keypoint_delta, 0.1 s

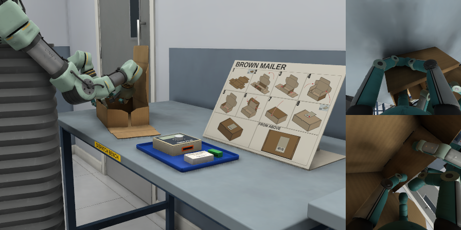R -236 251 1587, -29 60 75, -41 -78 46, 11, tips 0 1 146, 17 9 108, -17 10 108. L -307 288 1591, 41 91 -5, 60 -23 77, 4, tips 0 9 143, 6 1 140, -13 -8 144. Base. Camera 1125, 0 20 98, 100 0 0

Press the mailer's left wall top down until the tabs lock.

R495472506496486511500492504t500499501i499500501m500500500 L500502500503499504498501497t500485490i481506487m522513484 B500500500
